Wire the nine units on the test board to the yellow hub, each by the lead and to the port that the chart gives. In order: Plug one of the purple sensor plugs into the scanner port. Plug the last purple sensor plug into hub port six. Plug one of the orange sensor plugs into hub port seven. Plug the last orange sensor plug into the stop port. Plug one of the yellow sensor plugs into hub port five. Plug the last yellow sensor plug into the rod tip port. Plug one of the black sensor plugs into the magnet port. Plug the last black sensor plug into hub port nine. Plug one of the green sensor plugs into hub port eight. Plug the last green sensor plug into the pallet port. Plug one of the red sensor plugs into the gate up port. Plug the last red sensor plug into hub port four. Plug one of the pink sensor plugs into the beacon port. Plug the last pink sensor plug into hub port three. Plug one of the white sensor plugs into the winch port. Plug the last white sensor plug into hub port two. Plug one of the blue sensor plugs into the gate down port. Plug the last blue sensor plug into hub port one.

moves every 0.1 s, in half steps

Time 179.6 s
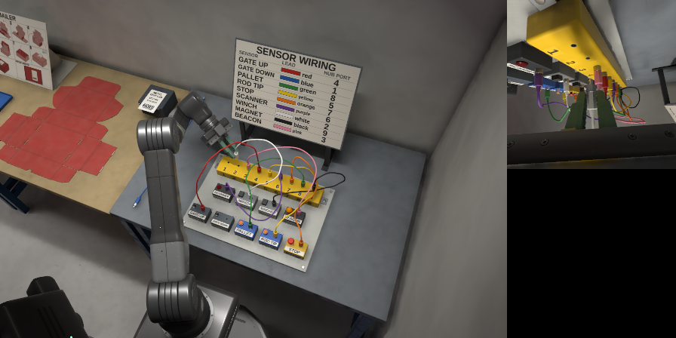C558 R464803455561556444568500573014e421717413

R502530495
hold
hold
hold
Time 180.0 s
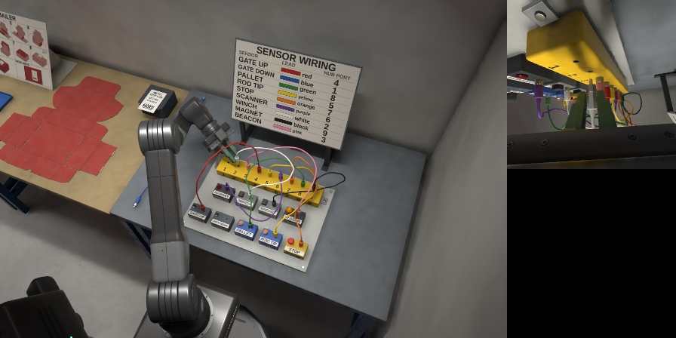C558 R464807455561557444568500573014e421719414

hold
hold
R504498495
hold
